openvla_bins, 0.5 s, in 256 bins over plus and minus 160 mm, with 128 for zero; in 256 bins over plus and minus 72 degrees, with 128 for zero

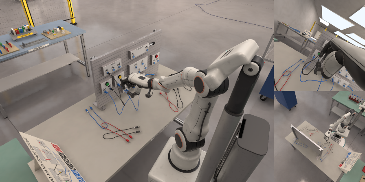R -72 2 1284, -52 51 69, -66 -75 6, 10, tips 24 44 155, 25 90 157, 9 62 105, -14 57 93, -30 56 85. Base. Camera 1093, 1 -78 -63

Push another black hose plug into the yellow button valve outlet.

115 187 97 138 104 74 19 128 128 128 128 128 128 128 128 128 128 128 128 128 128 128 128 128 128
